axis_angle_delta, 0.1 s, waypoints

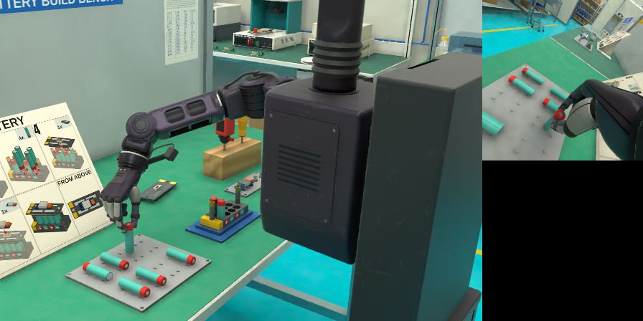R 482 16 75, -17 -2 -99, -10 99 0, 7, tips 13 25 105, 13 53 105, 6 37 59, -8 34 53, -18 33 48. Base. Camera -317 674 605, 58 -74 -35, -78 -62 3

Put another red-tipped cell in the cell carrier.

position: 0.0 0.0 2.0; rotation: -0.19 0.98 0.00 4.3; gripper: 0.3; thumb: 0.0 0.2 -0.1; index: 0.0 -0.3 -0.1; middle: 0.0 0.0 0.1; ring: 0.0 0.0 0.1; little: 0.0 0.0 0.0
base: 0.0 0.0 0.0
